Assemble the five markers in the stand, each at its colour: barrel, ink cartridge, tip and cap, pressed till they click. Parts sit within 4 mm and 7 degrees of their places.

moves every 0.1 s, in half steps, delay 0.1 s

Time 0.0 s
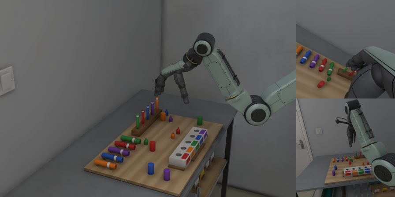C523 R525652620500600500419500558115t519487648i527625649m505626650r484626645e607662607

hold
Rm500498500
Ri497500500m500477498r500488501
Ri495500500m501448482r500451492
Ri493500499m502435455r502430465
Rm502453449r503439438
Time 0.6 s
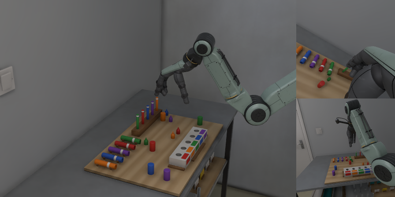C523 R525653620500600500419500558099t519487648i524624649m506586640r483593643e607662607

Rm502479463r504471444
Rm501495485
Rm501498492
Rm500500495
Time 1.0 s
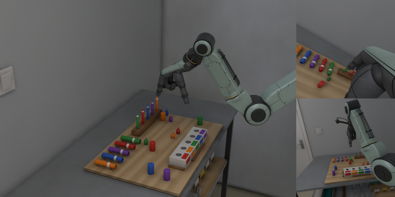C523 R525653620500600500419500558081t520487647i520621650m508553595r487548581e607662607

R500496500m500500496r500500499
R500486500e500486500
R500472500e502470500
R500458500e500458500
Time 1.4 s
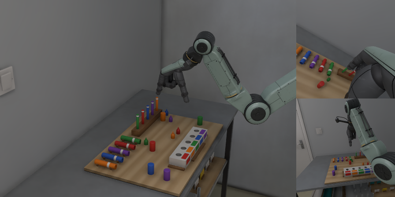C523 R525650620500600500419500558081t520487647i520621650m508553590r487548580e606660607

R502450500e496454500
R502448500e494454500
R500456500e498458500
R500462500e500460500
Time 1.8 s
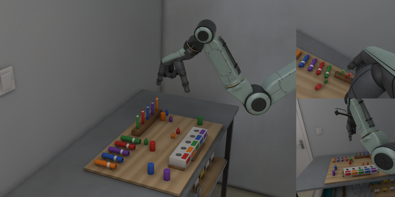C523 R525639620500600500419500558081t520487647i520621650m508553590r487548580e606650607

R500462500e502462500
R500462500e502462500
R500460500e500460500
R500460500e500460500
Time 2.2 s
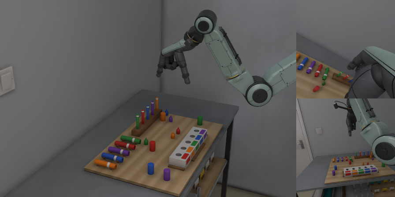C523 R525631620500600500419500558081t520487647i520621650m508553590r487548580e606641607

R500458500e500460500
R500460500e500460500
R500468502e504466500
R500482502e508476502
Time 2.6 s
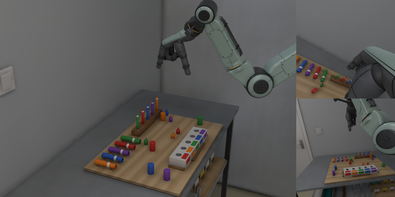C523 R525622620500600500419500558081t520487647i520621650m508552590r487548580e606632607

hold
hold
hold
hold
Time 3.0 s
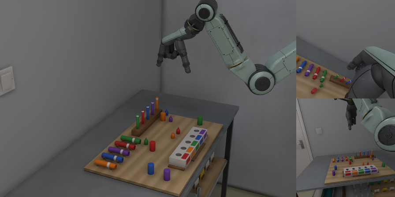C523 R525621620500600500419500558081t520487647i520621650m508553590r487548580e607629608

hold
B502500500
B511500500
B525500500
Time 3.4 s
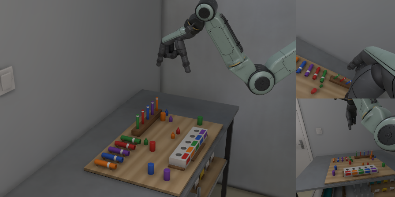C523 R525620620500600500419500558081t520487647i520621650m508552590r487548580e606629608

B537500500
R490506506 B545500500
B548500500
B546500500
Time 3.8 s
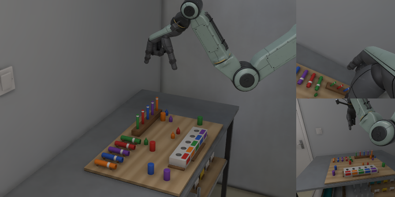C523 R510621631500600500419500558081t520487647i520621650m508552590r487548580e594629616

B538500500
B527500500
B513500500
hold
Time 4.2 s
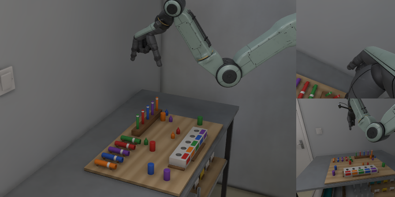C523 R497621640500600500419500558081t520487647i520621650m508552590r487548580e580629626

hold
hold
hold
hold
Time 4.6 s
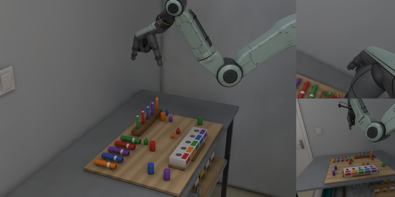C523 R499620639500600500419500558081t520487647i520621650m508552590r487548580e580629627

hold
hold
R502510496500494500500t500501500i499500500
R498524494500486500500t500504501i500497500
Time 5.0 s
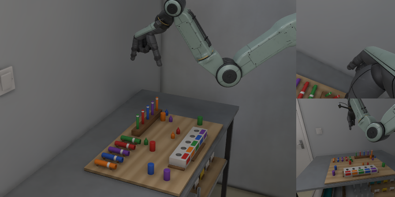C523 R498620639500600500418500558081t520487647i520621650m508552590r487548580e580629627

R494542494500476500500t500507501i500494500
R492552492500470500500t500509501i500491500
R494558490500468500500t500511501i500490500
R494560490500466502500t500511500i500490500
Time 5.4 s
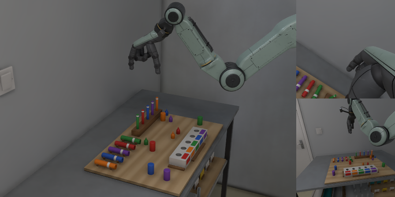C523 R497630637501600500409500541068t520496649i520612650m508552590r487548580e584634628

R494560488498464502500t500511500i500489500
R492562490498466500500t500510500i500489500
R492562490500466500500t500510500i500489500
R492560488500466502500t500510500i500489500
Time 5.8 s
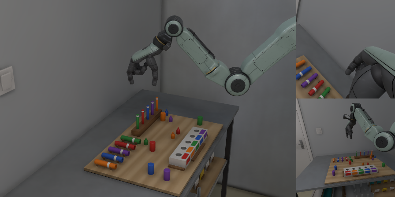C523 R495644635501600500401501515048t520509649i520598650m508552590r487548580e591641631

R494560488498466502500t500509500i500489500
R494560490498466500500t500509500i500489500
R494560490500464500500t500510500i501489500
R492560490500464502500t499510500i500494500
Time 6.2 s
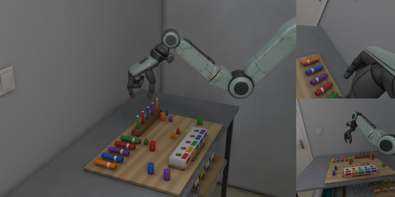C523 R493658632501600500401501488030t520520649i520585650m508552590r487548580e595644634

R492560488498466502500t500510500i500495500
R494560488498466500500t500503499i500495499
R494560490500466500500t502514496i503482495m500500497r500500497
R492560490500466500500t500502500i500499500m500501500r499500500
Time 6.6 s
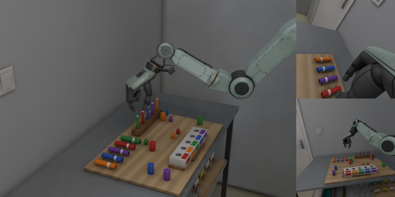C523 R491671630500600500408500462016t520530649i521577650m508552590r487548580e597645636

R492558488500468502500t500501500i500501500m500500501
R494552490498470502500t500508499i500496499m500500499r500500499
R496540492498476500500t499500501i499505501m500500501r500500501
R496528496500484500500
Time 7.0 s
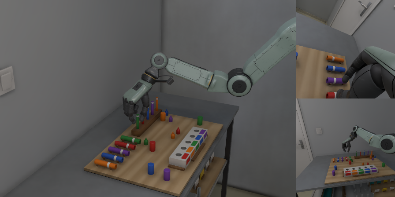C523 R490684627500600500419500441005t520538647i522570648m508553588r486548578e595644638

R498518498500490500500m500500501
R500510498500494500500t500498500
hold
hold
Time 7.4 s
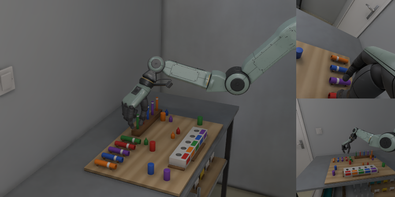C523 R489687627500600500424500435013t519534649i520578650m508553590r486548580e593642638

R500500500
hold
R500500500500498502500
R498504502502496506500
R494508504506494510500
R492514504512488514500
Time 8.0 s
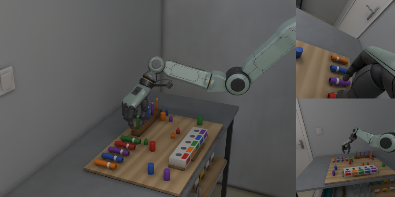C523 R489687627499600500425499434013t519534648i520579650m508553590r486548580e594643638

R490520504515484520500
R488522504515482524500
R486522506517482523500
R486522506517482523500
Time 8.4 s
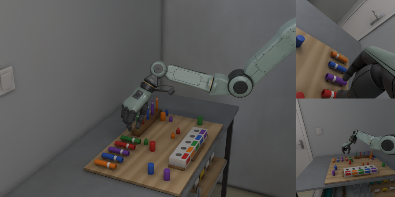C523 R486692628484598510433497426013t519534648i520579650m508553590r486548580e597645637

R488524506517482523500
R488524506517482523500
R488524506517482523500
R488524508517482523500
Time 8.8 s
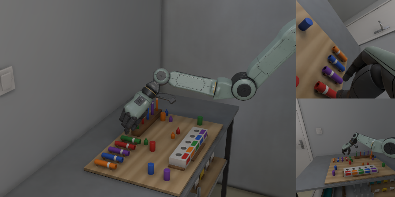C523 R482696630465592520445497417013t519534648i520579650m508553590r486548580e600648636

R488522508515482522500
R490516506511486516500
R494512504508492512500
R498508502506496508500
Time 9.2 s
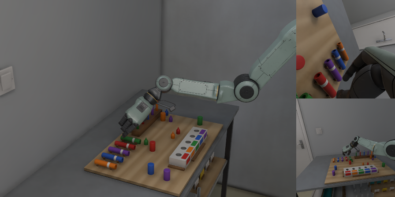C523 R479700632450583524455499411013t519534648i520579650m508553590r486548580e603650636

R498504500502496504500
R498500500500498502500
hold
hold
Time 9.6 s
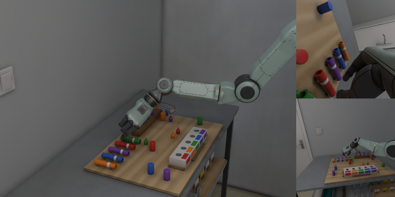C523 R478702633445580525459500409013t519534648i520579650m508553590r486548580e603650636

hold
R500518500
R498540500500498500500
R498550500
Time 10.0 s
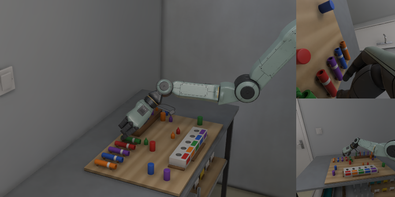C523 R478705632445580525459500409013t519534648i520579650m508553590r486548580e603650636

R498548500
R502540500
R502526500
R500514500
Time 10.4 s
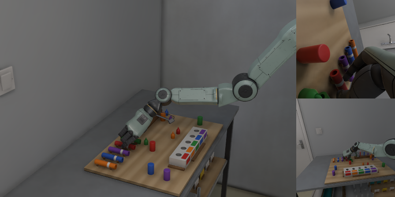C523 R478714632445580524459500409013t519534648i520579650m508553590r486548580e601649637

R500504500
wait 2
Rt500502500i500498500
Rt500505500i501495500
hold
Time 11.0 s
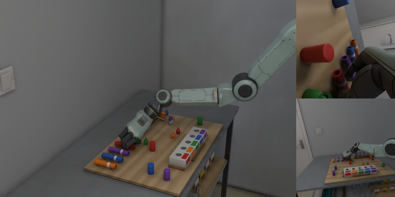C523 R478716632445580524459500409012t519535648i520578650m508553589r486548580e601649637

Rt500504500i501494500
Rt500502499i500496499r500500499
Rt501507498i501492497m500500497r500501497
Rt501512497i502488496m500500496r500500496
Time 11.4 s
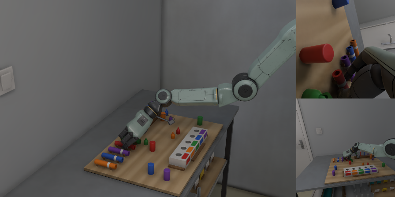C523 R478715632445580524459500409008t519536649i521575651m508553589r486548580e601649637

Rt501509498i501492498
Rt501505499i501496499m500500496r500500497
R500498500m500500496r500500497
R500492500i501495499m500500496r500500497
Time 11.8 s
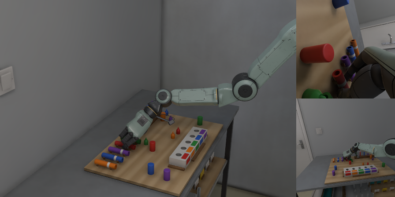C523 R478715632445580524459500409008t520537649i521575650m508553584r486549575e601649637

R500476500m500500496r500501497
R502460500
R512450494494506494500
R526448487486512488500m500500499r500501498
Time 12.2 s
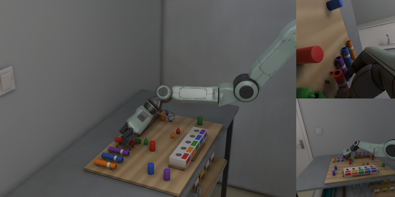C523 R478710632445580524460500409008t520537649i521575650m508553580r486549572e602649637

R533460483479516485500i500494498
R535478481477518483500t500506498i500493498m500501498r500501498
R537488479477520483500t500508498i501491498m500501498r500501498
R537488479477520483500t501510497i502491497m500501497r500501498
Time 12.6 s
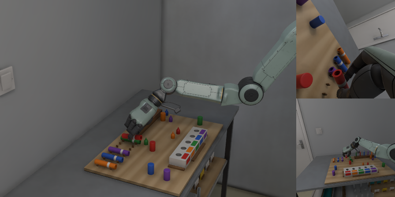C523 R485702628456588518449492414008t520537649i521575650m508553579r486550570e607653636

R537488481475518481500t501505499i501495499
R537486481475518481500t501507498i501494498
R539488481477518483500t501508498i501492498
R539488481477518483500t500505499i500495499
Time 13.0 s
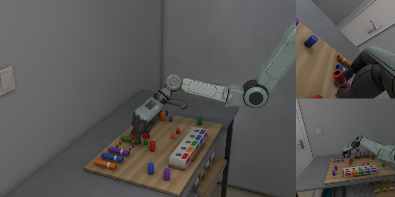C523 R495699623472596505434484427008t520537648i521575650m508554576r486551568e612655635

R539490481477518481500t501506498i501494498m500499501
R537488483477518481500t501507498i501492498
R537490483475518483500t501506498i501494498
R537490481475520483500t500505499i500495499
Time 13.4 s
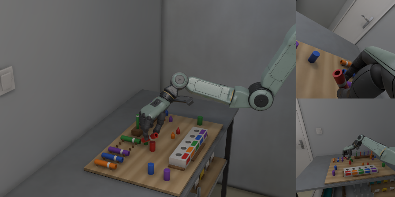C523 R505697618485598490422482440008t520537648i521575650m508553577r486551568e618658634

R539490481477520481500t501506499i501494499
R539488483477518481500t501507498i501493498
R539490483477518483500t501509498i501491497m500501499
R539490483477518483500t501507499i501492498r500500499
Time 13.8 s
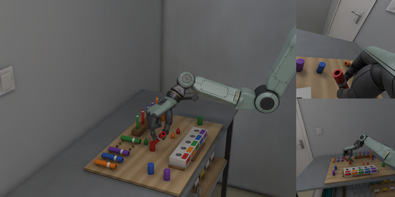C523 R514694613495596474412484456008t520537648i521575650m508553577r486551568e624661634

R541490483477518483500t501506499i501494499
R539490483475518483500t501505499i501496499
R539492481475518481500i501495498m500499501r500500501
R539492481477518481500
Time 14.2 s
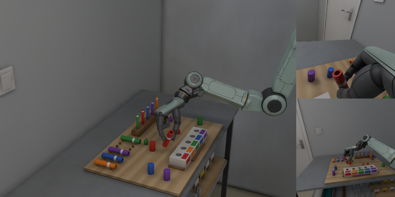C523 R523692607502590457405489472009t520537649i521575650m508554576r486551567e631663633

R539492483477518483500m500499502r500500502
R537494483479516485500t500507498i500493499m500500501r500500501
R530504487484512489500t500506498i500495499m500501500
R518514491490508492500t500505499
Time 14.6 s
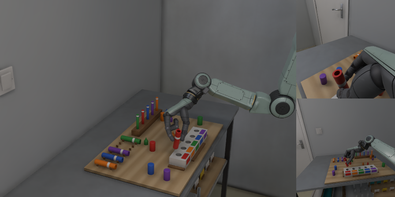C523 R531690603506581442401497486008t520537648i521575650m508553578r486551569e640665632

R508518496494504494500
R502516498m500500501
Rt501505499r500499501
hold
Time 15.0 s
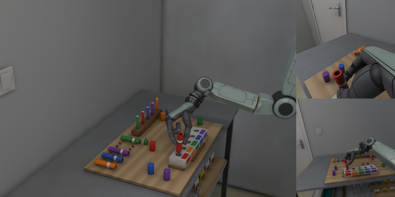C523 R533693602507579439401500489009t519537649i521575650m508554577r486551569e643666631

hold
R500506500502500500500
R500512498504500500500
R502512496
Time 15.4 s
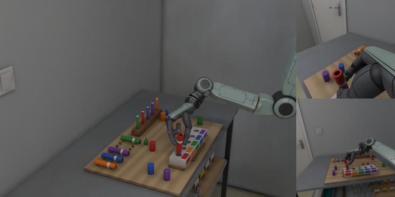C523 R533694602507579439401500489009t520537649i521575650m508554578r486550570e643666631

R502510498
R500508498
R500506496
R500506500496500500500
